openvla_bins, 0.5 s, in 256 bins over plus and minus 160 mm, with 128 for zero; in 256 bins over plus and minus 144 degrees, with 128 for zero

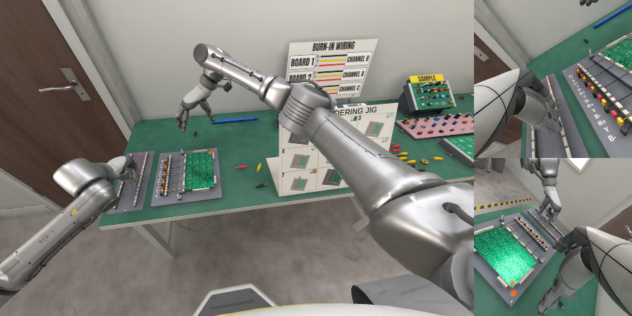R -151 -134 716, 0 67 74, -92 30 -27, 104, tips 9 -10 133, 25 112 135, 6 113 135, -11 113 131. L -371 76 682, 11 57 81, 19 79 -58, 0, tips 18 -40 122, 19 -61 124, 7 -47 80, -11 -44 71. Base. Camera 597, 0 -66 -75

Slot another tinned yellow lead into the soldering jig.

128 128 128 128 128 128 255 128 128 128 128 128 128 128 128 128 128 128 128 95 132 145 131 128 128 0 128 128 128 128 128 128 128 128 128 128 128 128 128 128 128
